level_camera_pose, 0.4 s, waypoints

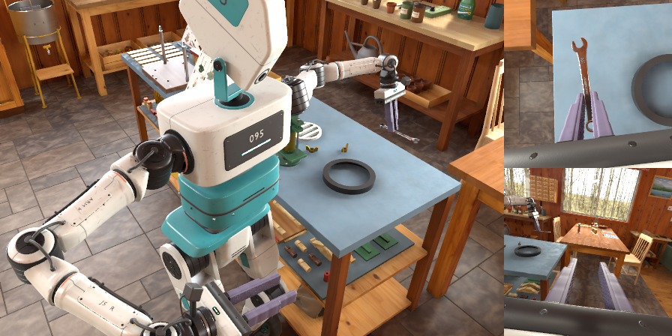R 52 699 556, 82 14 56, 57 0 -82, 40. L 542 891 1480, 19 95 -23, -77 0 -63, 12. Base. Camera 1037, -1 59 81, 100 1 0
R513675389582514556557500418040 L635723620519595477423500437012 B500500500

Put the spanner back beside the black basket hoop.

L637744624519595478423501436000
